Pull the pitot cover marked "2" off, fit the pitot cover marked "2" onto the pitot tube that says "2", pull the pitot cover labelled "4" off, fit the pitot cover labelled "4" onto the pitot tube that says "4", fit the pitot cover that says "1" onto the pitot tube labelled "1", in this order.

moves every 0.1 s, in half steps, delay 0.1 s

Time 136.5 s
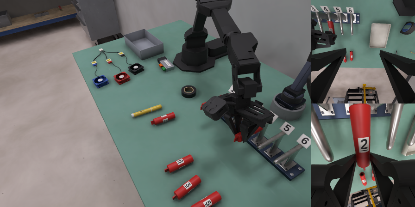C543 R551621337502595470548472417023 L569570305501600499546499411066

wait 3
R471482489494504503500
R442478480492508503500
R415478472492510505500
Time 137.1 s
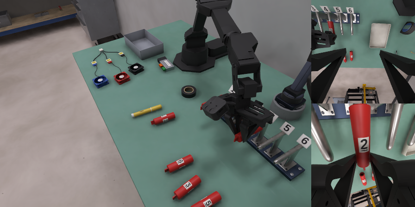C543 R551621337502595470548472417022 L569570305501600499546499411066

R394478466
R390478463
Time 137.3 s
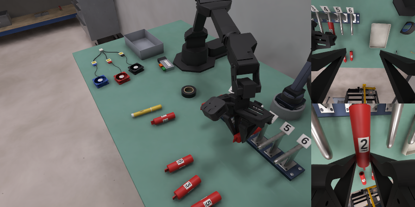C543 R549621336502595469549472417022 L569570305501600499546499411066

R394478460
R409480459494506501500
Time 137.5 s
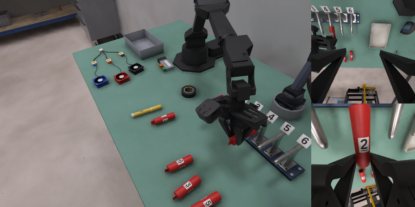C543 R545621334502595469549472418022 L569570305501600499546499411066

R436482462498498498500
R457482468500494498500
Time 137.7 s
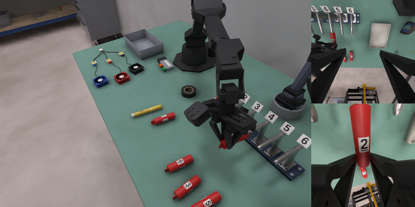C543 R537621331500595468546472416022 L569570305501600499546499411066

R466480479502494500500
R454472519505496506500
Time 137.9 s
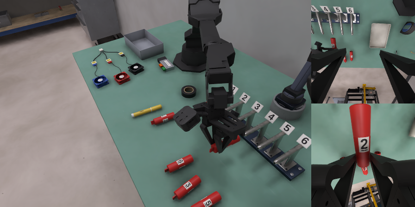C543 R532621329501595470548473416022 L569570305501600499546499411066

R440466560509498509500
R431462593511500513500
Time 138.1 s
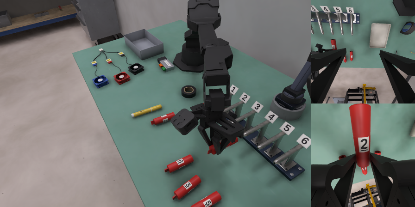C543 R531621329501596472550475417022 L569570305501600499546499411066

R436446601509502513500
R465448588505502512500
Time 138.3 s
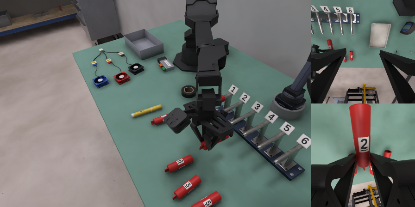C543 R525624336499598479551482416022 L569570305501600499546499411066

R497458569503500508500
R521464546
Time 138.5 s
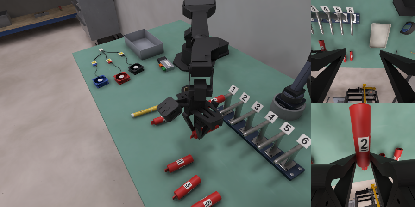C543 R521622344495598483550487414022 L569570305501600499546499411066

R527464527
R521462512
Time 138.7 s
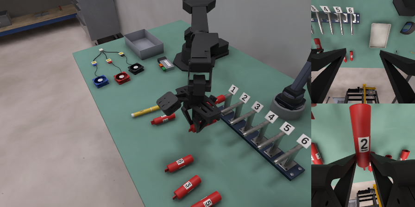C543 R521622349494599485550490414022 L569570305501600499546499411066

R510462503
hold
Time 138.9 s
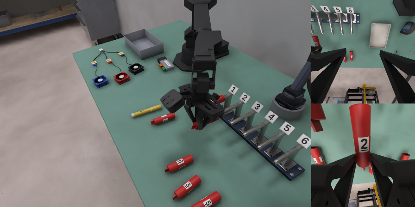C543 R523622350494599486551491414022 L569570305501600499546499411066

hold
hold
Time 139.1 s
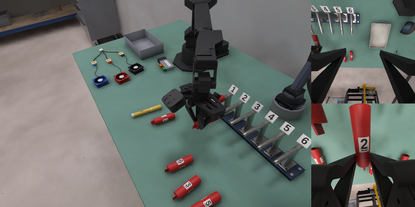C543 R524622351494599486551491414022 L569570305501600499546499411066

R504462500490500499500
R510462503
R529464507490498497500
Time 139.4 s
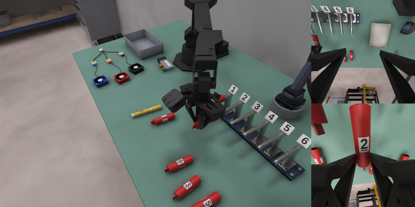C543 R524622351494599486551491414022 L569570305501600499546499411066

R549466511492496497500
R574468515494492497500
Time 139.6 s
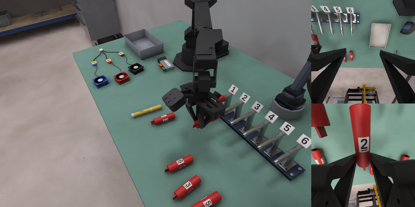C543 R525622352495599486551490414022 L569570305501600499546499411066

R592470517494490497500
R597472522493490495500
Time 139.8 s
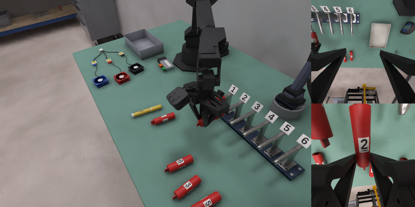C543 R529622354496599486552490415022 L569570305501600499546499411066

R601472528493490495500
R608470531
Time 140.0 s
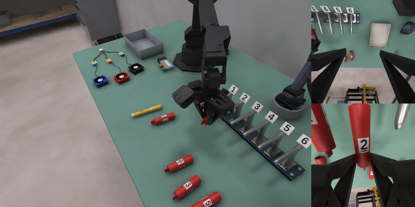C543 R531622355495599486551490415022 L569570305501600499546499411066

R604472532496486496500
R587472525496488496500
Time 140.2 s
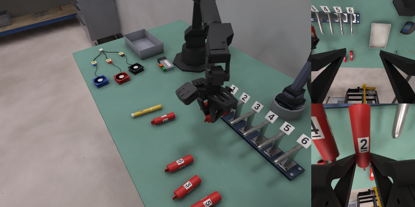C543 R535622357496599485550489414022 L569570305501600499546499411066

R564470516
hold
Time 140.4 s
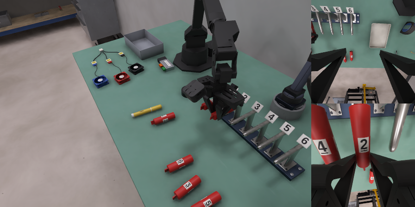C543 R539622359496599485551489415022 L569570305501600499546499411066

R553472511496490498500
hold
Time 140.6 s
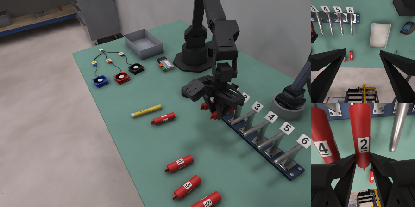C543 R539622359496599484550489414022 L569570305501600499546499411066

hold
R528474503496494498500
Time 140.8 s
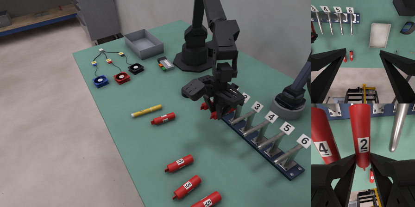C543 R539622359495599484550488414022 L569570305501600499546499411066

R508476497494498499516
R502476496494500499500
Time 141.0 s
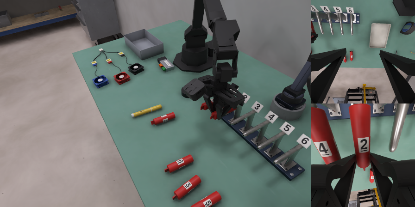C543 R539622359495599484550488414022 L569570305501600499546499411066

hold
hold
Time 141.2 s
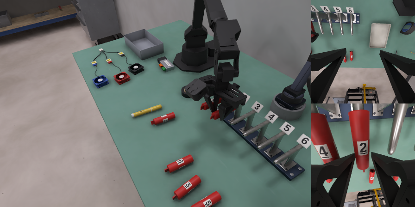C543 R540622359496599484550488414032 L569570305501600499546499411066

hold
hold
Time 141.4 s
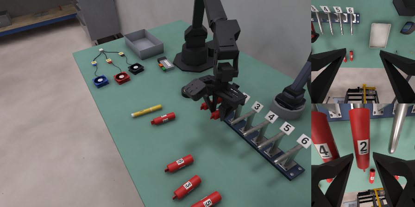C543 R540622359496599484550488414038 L569570305501600499546499411066

hold
R497452494492500499500
R494430497488500499500
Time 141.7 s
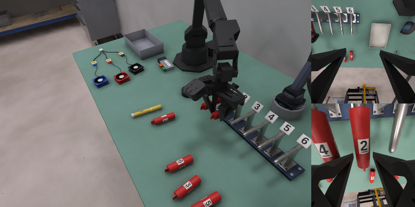C543 R539622359496599484550488414038 L569570305501600499546499411066

R488408505483500496500
R482398516475502492503
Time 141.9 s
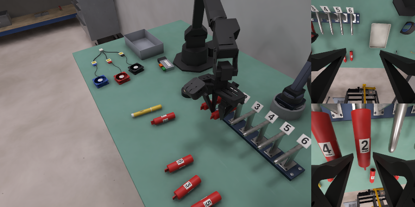C543 R539621360496599485550489414038 L569570305501600499546499411066

R475414531469502489500
R472440541462502486500
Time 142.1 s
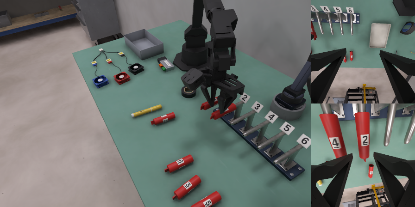C543 R538613361498598479550483415041 L569570305501600499546499411066

R468460545456500482500
R466470546454500481500
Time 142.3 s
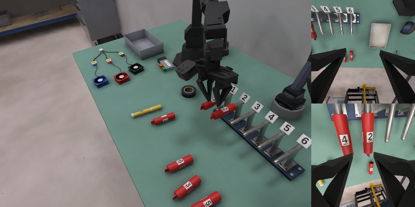C543 R536611365502596471549474417041 L569570305501600499546499411066

R470484539456502480500
R477502530460504482500
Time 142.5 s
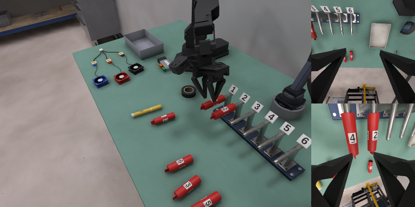C543 R533610369507592460548462421041 L569570305501600499546499411066

R491528511
R504546496
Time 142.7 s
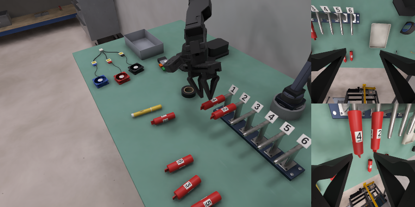C543 R531612371512587452546453425041 L569570305501600499546499411066

R511542485492504497500
R513538485
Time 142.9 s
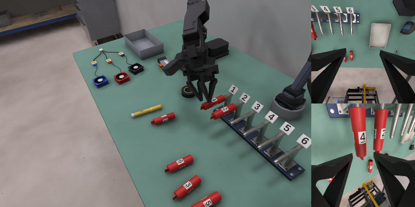C543 R531616371512585448544449426041 L569570305501600499546499411066

R511520489
hold
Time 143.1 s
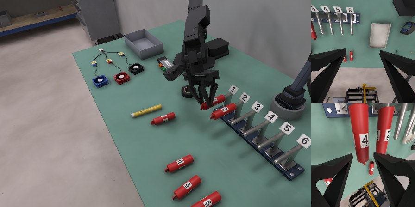C543 R532619370512585448544449426041 L569570305501600499546499411066

hold
R502496496498498500460
